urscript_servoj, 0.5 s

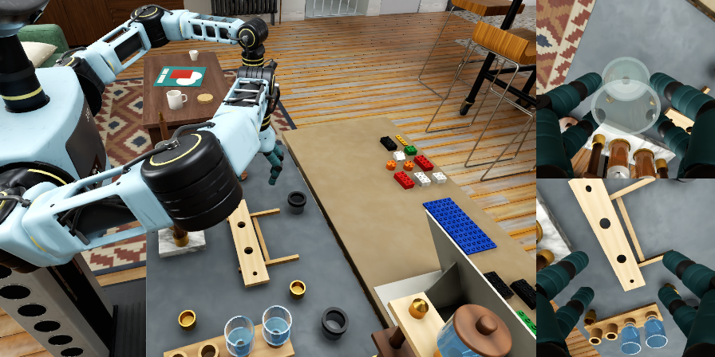R joints 115 21 -105 94 113 -83 89, 454 -36 231, 0 0 -100, 93 -36 0, 62, tips 19 -39 131, 19 39 131, -19 39 131, -19 -39 131. L joints 110 50 -104 90 -78 92 -22, 517 266 226, 1 0 -100, 49 -87 0, 39, tips 19 28 131, 19 -28 131, -19 -27 131, -19 28 131. Torso joints 582. Base. Camera 324 -601 731, 20 72 -67, 97 -25 2
servoj([2.0095, 0.3668, -1.8339, 1.6363, 1.9715, -1.4553, 1.5602]) # right
rq_move(113) # right
set_thumb([0.019, -0.039, 0.131]) # right
set_index([0.019, 0.039, 0.131]) # right
set_middle([-0.019, 0.039, 0.131]) # right
set_ring([-0.019, -0.039, 0.131]) # right
servoj([1.9249, 0.8796, -1.8132, 1.5689, -1.3580, 1.5991, -0.3875]) # left
rq_move(166) # left
set_thumb([0.019, 0.028, 0.131]) # left
set_index([0.019, -0.028, 0.131]) # left
set_middle([-0.019, -0.027, 0.131]) # left
set_ring([-0.019, 0.028, 0.131]) # left
set_torso([0.582])
set_base([0.000, 0.000, 0.0000])

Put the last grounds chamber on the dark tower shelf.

servoj([2.0069, 0.3668, -1.8363, 1.6385, 1.9681, -1.4511, 1.5615]) # right
rq_move(112) # right
set_thumb([0.019, -0.040, 0.131]) # right
set_index([0.019, 0.040, 0.132]) # right
set_middle([-0.019, 0.040, 0.132]) # right
servoj([2.0973, 0.8820, -1.7321, 1.8941, -1.1800, 1.6992, 0.1707]) # left
rq_move(200) # left
set_thumb([0.018, 0.021, 0.130]) # left
set_index([0.019, -0.019, 0.129]) # left
set_middle([-0.019, -0.018, 0.129]) # left
set_ring([-0.019, 0.019, 0.129]) # left
set_torso([0.584])
set_base([0.000, 0.000, 0.0001])
